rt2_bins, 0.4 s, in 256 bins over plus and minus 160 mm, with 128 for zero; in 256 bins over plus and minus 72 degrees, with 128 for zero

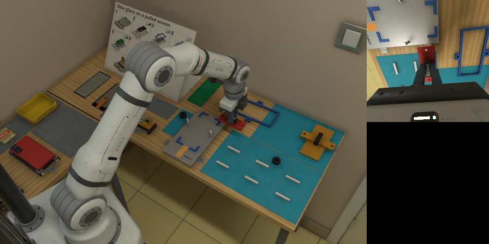R 654 51 105, 1 0 -100, 95 30 1, 13. Camera 26 -551 1063, 38 55 -75, 80 -61 -4

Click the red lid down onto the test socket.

0 79 183 127 128 128 128 241
